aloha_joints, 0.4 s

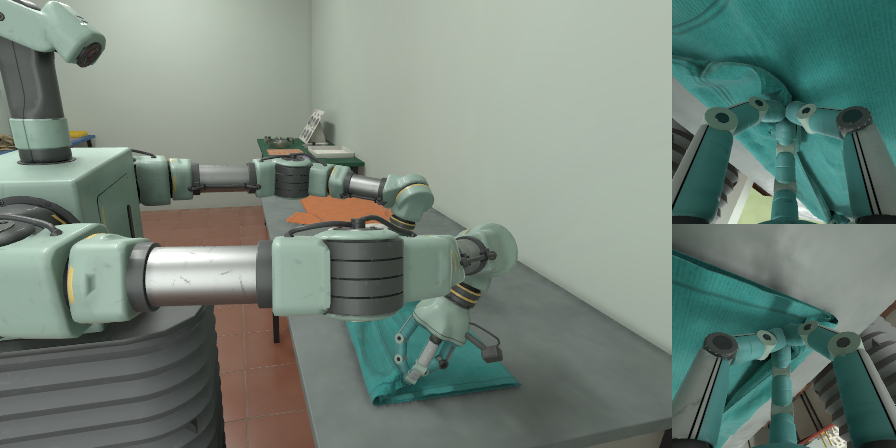R joints 92 14 -107 51 -105 124 -8, 543 -145 27, -44 1 -90, -90 1 44, 0, tips 0 -5 142, 7 2 143, -8 1 143. L joints 88 13 -94 46 -122 125 -11, 586 145 26, -30 0 -95, 95 -1 -30, 1, tips 0 10 143, 8 -3 142, -8 -3 142. Torso joints 262. Base. Camera 293 -645 473, 22 92 -32, 97 -23 2
[1.544, 0.229, -1.646, 0.800, -2.128, 2.177, -0.188, 0.01, 0.000, 0.010, 0.143, 0.008, -0.003, 0.142, -0.008, -0.003, 0.142, 1.610, 0.250, -1.875, 0.887, -1.838, 2.160, -0.138, 0.00, 0.000, -0.005, 0.142, 0.007, 0.002, 0.143, -0.008, 0.001, 0.143, 0.262, 0.000, 0.000, 0.000]

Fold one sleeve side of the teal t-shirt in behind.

[1.544, 0.229, -1.646, 0.801, -2.128, 2.176, -0.187, 0.08, 0.000, -0.007, 0.133, -0.015, 0.009, 0.125, 0.015, 0.008, 0.125, 1.607, 0.221, -1.889, 0.814, -1.843, 2.159, -0.181, 0.12, 0.000, 0.010, 0.132, -0.018, -0.010, 0.124, 0.017, -0.010, 0.124, 0.262, 0.000, 0.000, 0.000]
